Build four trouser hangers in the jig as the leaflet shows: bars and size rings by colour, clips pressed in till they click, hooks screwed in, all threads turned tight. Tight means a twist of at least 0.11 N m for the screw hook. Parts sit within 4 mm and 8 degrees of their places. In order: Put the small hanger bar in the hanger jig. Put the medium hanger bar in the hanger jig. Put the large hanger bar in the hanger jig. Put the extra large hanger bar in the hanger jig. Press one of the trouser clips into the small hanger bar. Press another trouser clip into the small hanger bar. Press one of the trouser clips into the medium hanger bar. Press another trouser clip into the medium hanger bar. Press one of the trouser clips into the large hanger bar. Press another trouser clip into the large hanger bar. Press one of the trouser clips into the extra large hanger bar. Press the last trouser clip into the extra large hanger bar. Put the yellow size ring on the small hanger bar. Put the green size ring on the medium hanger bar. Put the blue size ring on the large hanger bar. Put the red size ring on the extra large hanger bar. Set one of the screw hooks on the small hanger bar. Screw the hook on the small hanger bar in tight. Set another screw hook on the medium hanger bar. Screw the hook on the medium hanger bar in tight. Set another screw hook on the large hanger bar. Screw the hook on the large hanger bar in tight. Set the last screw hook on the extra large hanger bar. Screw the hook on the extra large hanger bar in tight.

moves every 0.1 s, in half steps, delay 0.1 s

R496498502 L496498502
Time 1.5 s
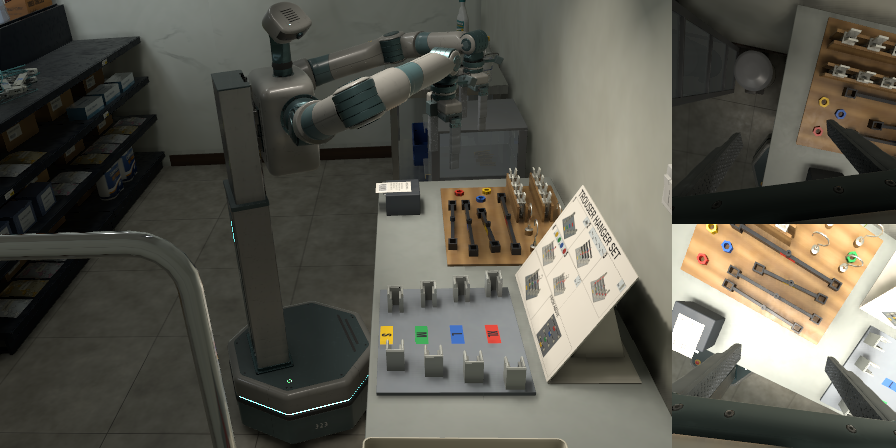C527 R562676671500600500526500403128e503611609 L601689776500600500526500403128e541634836

R491498492500504500500
R483498480500508500500
R472498462500514500500
R464496447500518500500e478590459
R457498437499522499500
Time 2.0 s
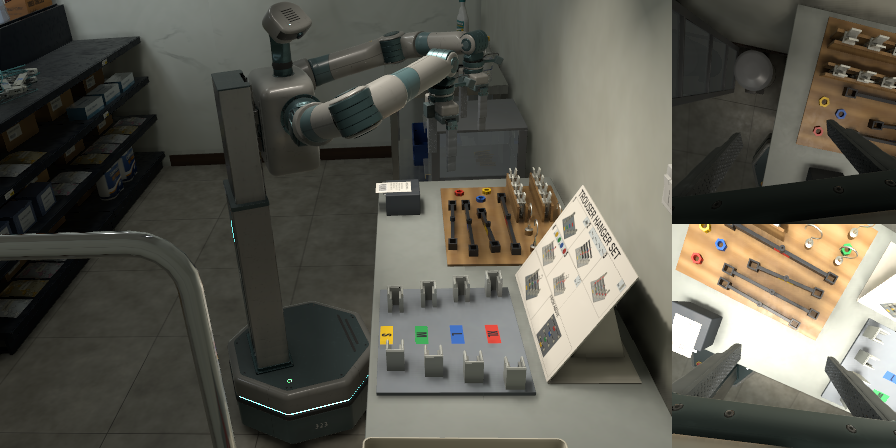C527 R559676667500600500520500402128e501615606 L601689776500600500526500403128e541634836

R460498443499522501500
R468500458499516501500 L499498501
R477498474499510501500
R482498484497506500500e511552496
R485498484497506500500e496520496
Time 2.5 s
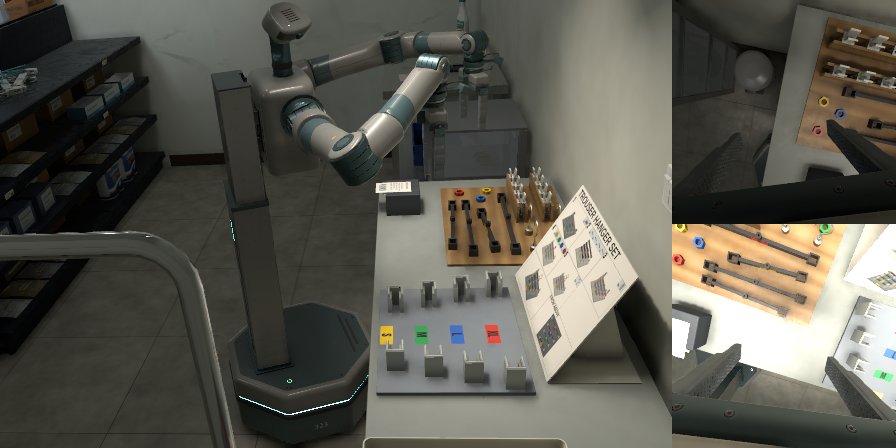C527 R552675657501600501508501400128e499640599 L601689776500600500526500403128e541634836

R483498483497506500500e483498495
R482498481499508501500e470486492
R479498481e461474492
R482498481500506500500e460472494
R483498483500506500500e459468495
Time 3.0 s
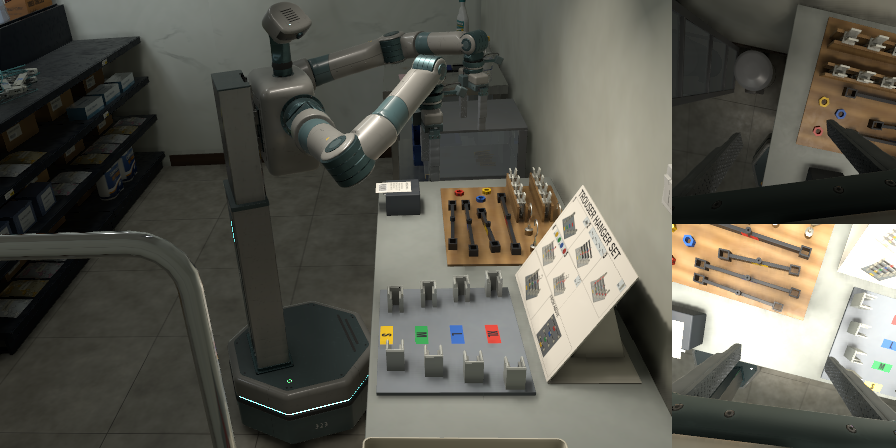C527 R549675653500600500503500400128e495641598 L601689776500600500526500403128e541634836

R485498484500508500500
R484498485500508500500
R484498485
R467498468499514499500
R438498443499526499500
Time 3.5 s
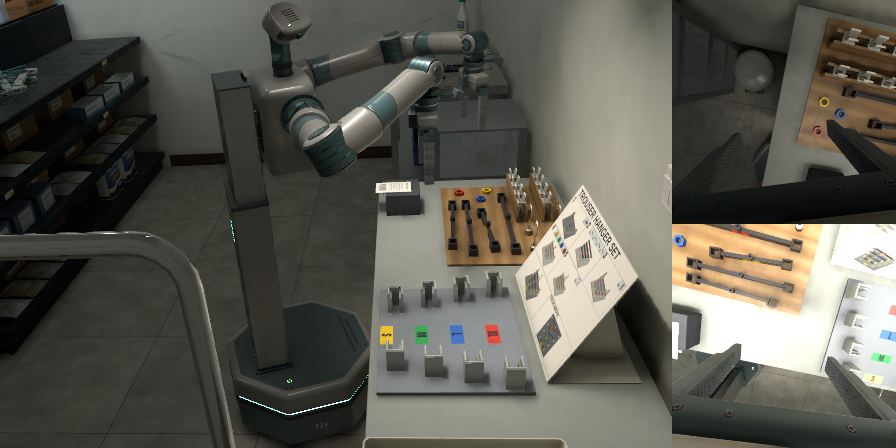C527 R546676649500600500498500400128e485634597 L601689776500600500526500403128e541634836

R416496426500534500500
R406496425500536500500 L494496500499500499500
R418496438500530500500
R439498454500522500500
R460498470500514500500 L500500503
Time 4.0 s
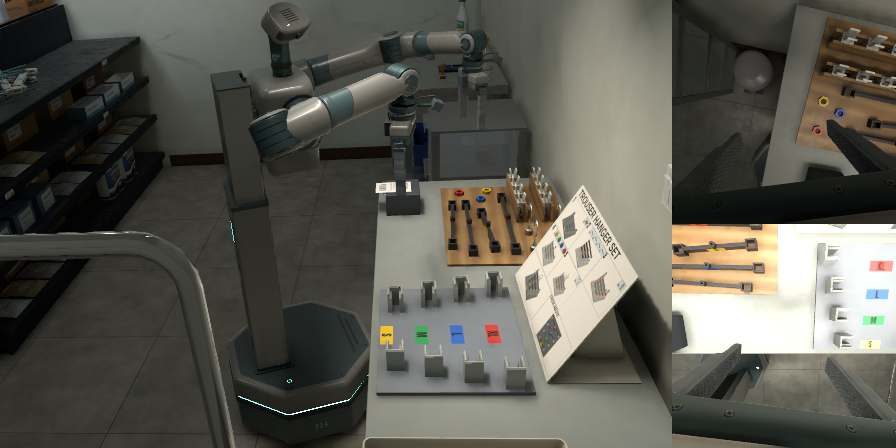C527 R530675635500600500475500403128e456623599 L601689776500600500526500403128e541634836

R475498483500510500500
R484498491
hold
hold
hold
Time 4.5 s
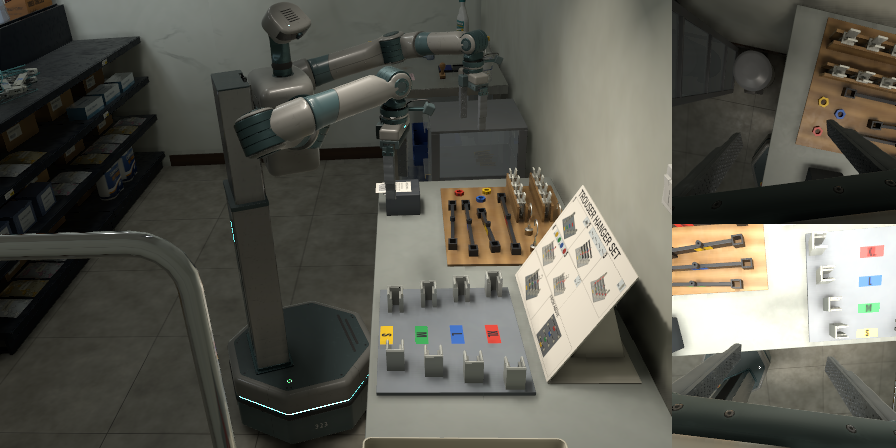C527 R526676631500600500470501405128e447622601 L601689776500600500526500403128e541634836

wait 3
R495496503 L495496503
hold
L495496503
R497496503
hold
hold
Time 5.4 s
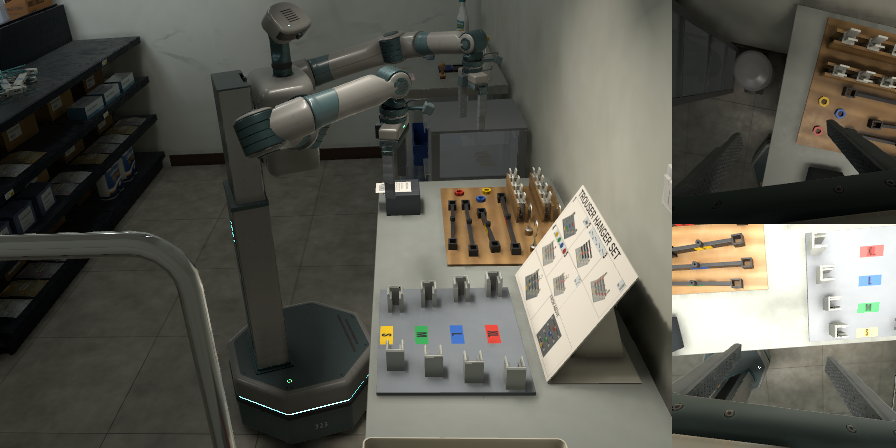C527 R526675632500600500470500405128e447622601 L601689776500600500526500403128e541634836

hold
B499497496
B498488485
B496477471
B494466458
B491457447
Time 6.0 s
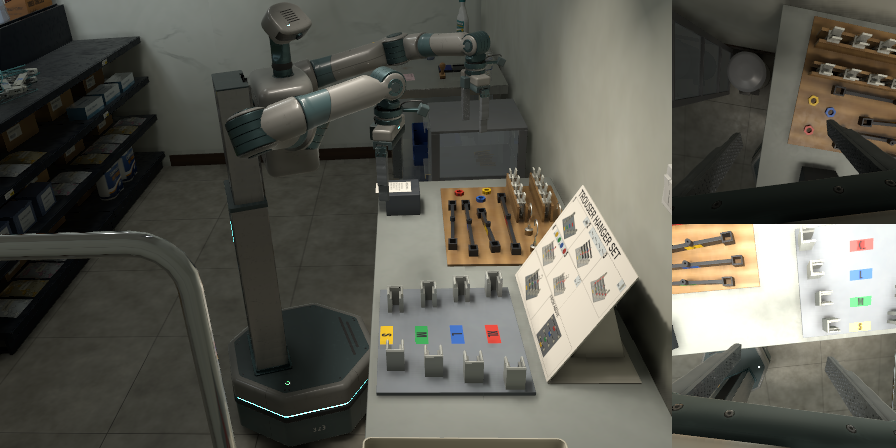C527 R520675624500600500465500406128e440622595 L602689765500600499522499402128e545634826

R495502493500500500500 B489450438
B488446433
B487444430
B487445431
B488448435
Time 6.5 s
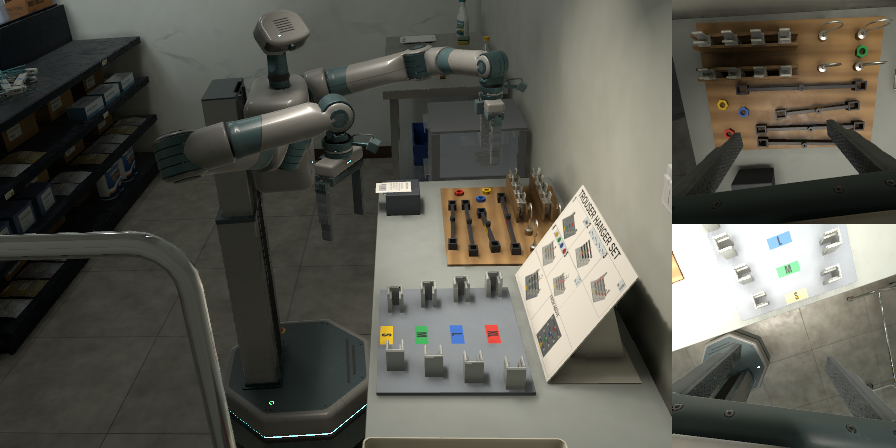C527 R487676578500600500444500417128e403621571 L599689696500600500498500400128e558634771

B490454441
B492462451
B494471463
B497482477
B499492490
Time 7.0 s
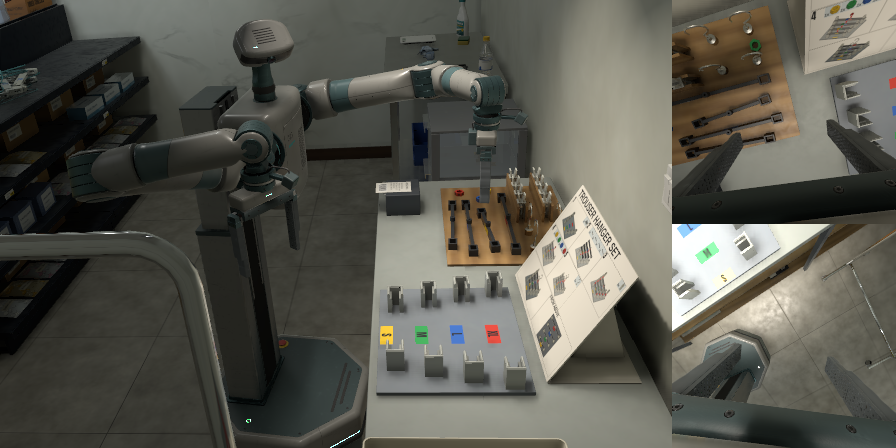C527 R450676548500600500429500430128e366621558 L584689641500600500478500402128e559634723

B503493490
B509485479
B515474464
B518463451
B521455441
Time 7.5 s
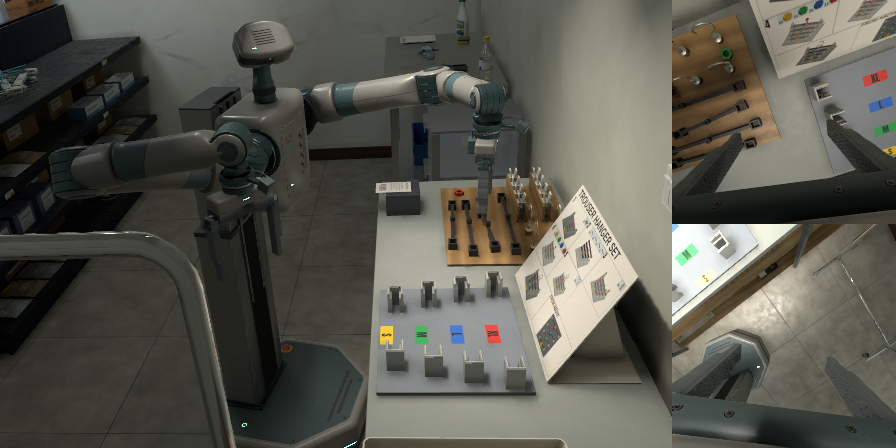C527 R440674540500600499423499436128e357621554 L581688623500600499470499405128e562634703

B524450434
B525448429
R499494507 B524447429
B523449432
B522454438
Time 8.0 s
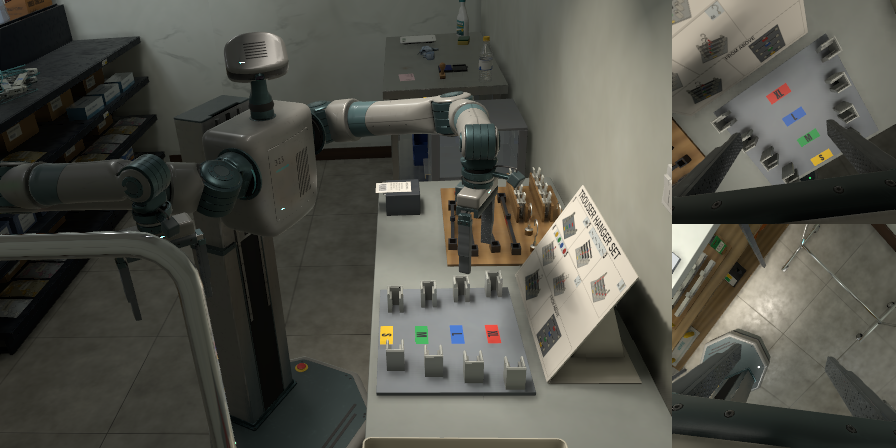C527 R403675511500600500410500457128e327621547 L560689555500600500447500415128e563634640

B519461446
B515470458
B510480472
B505491487
hold
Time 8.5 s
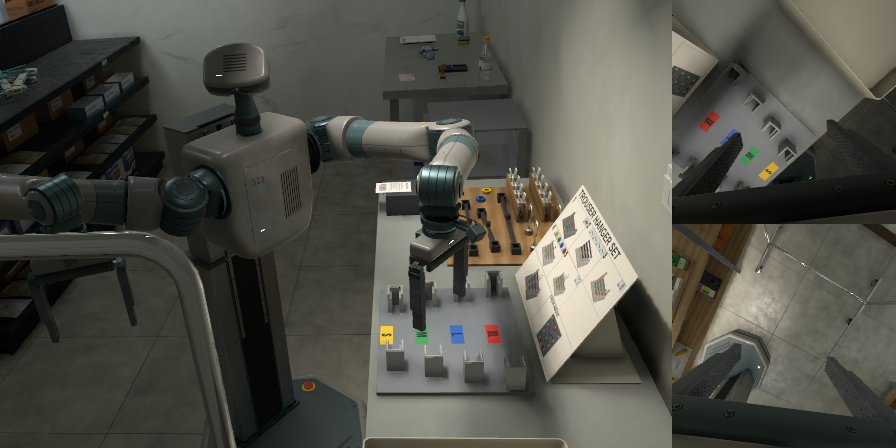C527 R373676496500600500403500474128e305621547 L535689512500600500433500426128e554634596

hold
hold
hold
hold
hold
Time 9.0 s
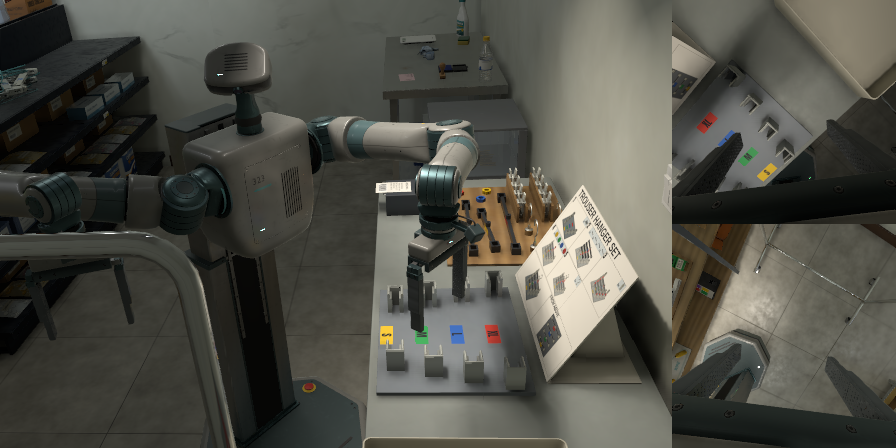C527 R373675497500600500403500474128e305621546 L535689512500600500432500426128e554634594

hold
hold
hold
hold
hold
